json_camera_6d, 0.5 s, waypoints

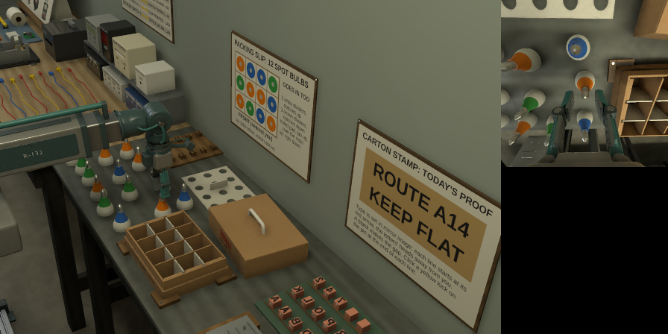R -254 63 1722, -2 85 52, 53 45 -72, 36. Base. Camera 1868, 2 -85 -52
{"arm": {"position": [-0.254, 0.063, 1.722], "rotation": [0.849, -0.261, 0.459, 0.528, 0.450, -0.720], "gripper": 0.036}, "base": [0.000, 0.000, 0.000]}

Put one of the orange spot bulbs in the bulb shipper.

{"arm": {"position": [-0.254, 0.078, 1.731], "rotation": [0.850, -0.261, 0.458, 0.527, 0.450, -0.721], "gripper": 0.000}, "base": [0.000, 0.000, 0.000]}
